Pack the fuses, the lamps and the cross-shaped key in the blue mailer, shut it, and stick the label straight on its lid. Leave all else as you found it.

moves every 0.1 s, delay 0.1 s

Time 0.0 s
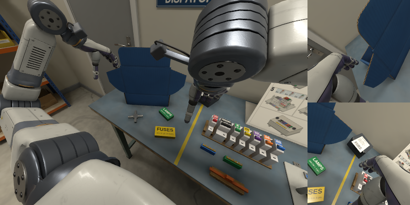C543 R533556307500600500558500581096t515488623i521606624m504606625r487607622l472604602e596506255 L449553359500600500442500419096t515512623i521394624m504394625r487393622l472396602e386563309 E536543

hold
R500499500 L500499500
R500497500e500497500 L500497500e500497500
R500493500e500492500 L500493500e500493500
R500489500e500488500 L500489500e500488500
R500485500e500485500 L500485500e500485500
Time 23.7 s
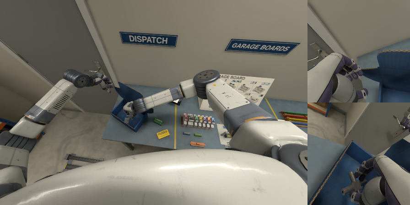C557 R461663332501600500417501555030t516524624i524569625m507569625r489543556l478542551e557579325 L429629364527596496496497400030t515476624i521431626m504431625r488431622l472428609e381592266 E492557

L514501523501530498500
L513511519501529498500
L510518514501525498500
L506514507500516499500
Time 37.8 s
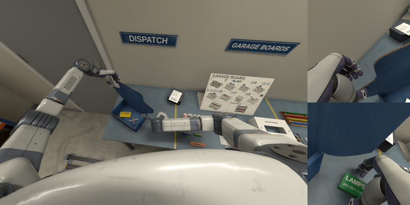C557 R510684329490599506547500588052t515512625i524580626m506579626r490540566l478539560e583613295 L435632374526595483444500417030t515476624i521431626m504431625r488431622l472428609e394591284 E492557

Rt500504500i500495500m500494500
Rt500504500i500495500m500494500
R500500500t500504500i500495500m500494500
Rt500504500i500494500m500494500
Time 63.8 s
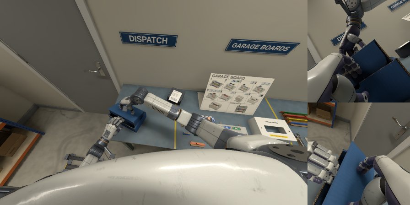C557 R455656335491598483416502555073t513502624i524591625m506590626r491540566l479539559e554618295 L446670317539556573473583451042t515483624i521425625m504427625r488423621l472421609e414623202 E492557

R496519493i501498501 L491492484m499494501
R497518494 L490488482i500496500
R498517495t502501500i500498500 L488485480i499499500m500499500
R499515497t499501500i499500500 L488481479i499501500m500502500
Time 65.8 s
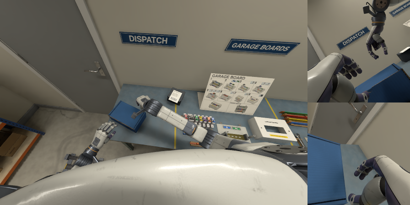C557 R485651343491598519455479587036t515521624i524572625m507572625r490540566l479539559e574627275 L439660304539556573473583451044t515483624i521423626m504423626r488423621l472421609e409613189 E492557

R552498518515525500500t500499500i500501500m500501500r500500501
R552500518515525500500m500501500
R551502519514525499500e507504477
R551504519514525499500e504503482
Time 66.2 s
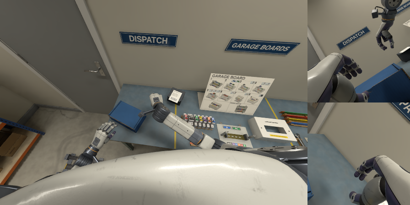C557 R503650350499593537483463591034t515522624i523572625m507572625r490540566l479539559e578629266 L439660304539556573473583451044t515483624i521423626m504423626r488423621l472421609e408613189 E492557

R551507520514525499500e501503485
R551510519514525499500e497504487
R548513518514524499500e493504491
R545518516514524499500e489504496
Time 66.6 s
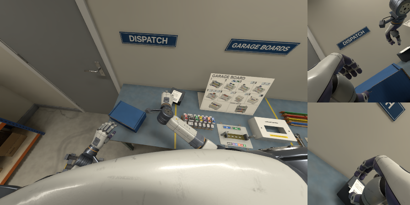C557 R524652358515584552513446583036t515522624i524572625m507572625r490540567l479539559e579630259 L439660304539556573473583451044t515483624i521423626m504423626r488423621l472421609e408613189 E492557

R535522513512520500500
R522526508509515500500
R508522504505508500500
R502513501
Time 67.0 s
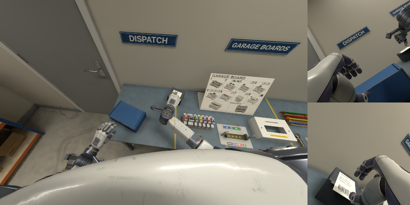C557 R539661364531575559534433566036t515522624i524572625m507572625r490540567l479539559e573631259 L439660304539556573473583451044t515483624i521423626m504423626r488423621l472421609e408613188 E492557

hold
hold
R499508502499501500500t500505500i500496500m500495500 Lt500496501i500505500m500505500r500505500l500505500
R499515505
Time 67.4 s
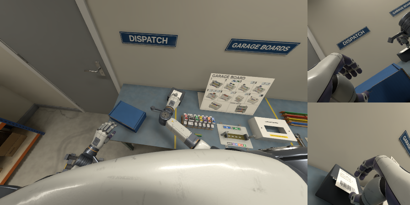C557 R539663364532574559535433565035t515522624i524572625m507572625r490540567l479539559e572632259 L439660304539556573473583451044t515482624i521424626m504423626r488423621l472421609e408613189 E492557

R500517506i500496500m500495500 Lt500496500
R501514505t500504500i500496500m500495500 Lt500495499i500504499m500502499
R503508506t500504500i500496500m500495500 Lt500499500i500501500m500501500
R504504507t500504500i500496500m500495500
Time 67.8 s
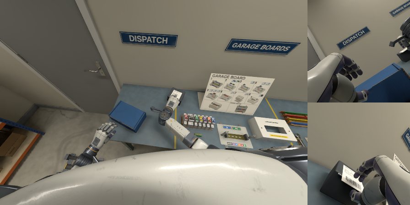C557 R539668366532574558536433565025t515527624i524568625m507566625r490540567l479539559e570632260 L439660304539556573473583451034t516478624i521429626m504428625r488428621l472426609e409613188 E492557

Rt500504500i500495500m500495500 Li500499500
Rt500504500i500495500m500495500
Rt500504500i500495500m500495500
R500499500t500504500i500495500m500495500
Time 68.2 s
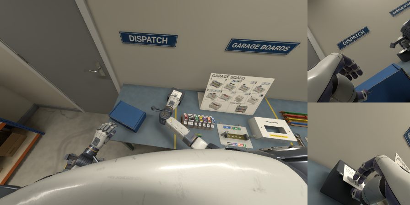C557 R540669368532574558536433565012t515532624i524561625m507559625r490540567l479539559e570631262 L439660304539556573473583451034t515478625i521429625m504429626r488428621l472426609e408613188 E492557

Rt500504500i500495500m500495500
Rt500503500i500495500m500500499
R500500500t500499500i500495500
hold
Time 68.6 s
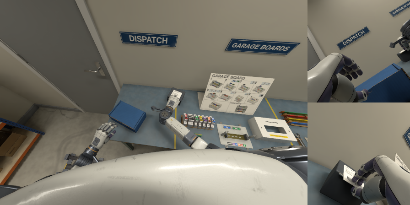C557 R540669368532574558536433565007t515534625i524556626m507557626r490540567l479539559e570631262 L439660304539556573473583451034t515478625i521429625m504429626r488428621l472426609e408613189 E492557

Rt500507498i499498499m499496499r500500499
R500499500t501514496i499497498m499493498r500500497l500500498
R500492499t501518494i499495497m499492497
R499484498t501511497i499495498m500494498r500500497l500500497
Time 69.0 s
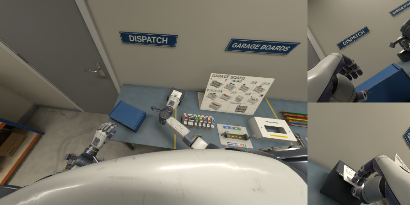C557 R540668368532574559536433565003t515538624i524555625m506556625r490540565l479539558e570631262 L439660304539556573473583451034t515478625i521429625m504429626r488428621l472426609e408613189 E492557

R498476497500500500500t501506498i498493497m500493497r500500497
R495469494500498500500m500493497l501500498
R486465490501490500500t501506498i499494498r500500497l501501498e518497494
R475467485501480500500t501508497r500500497l500501498
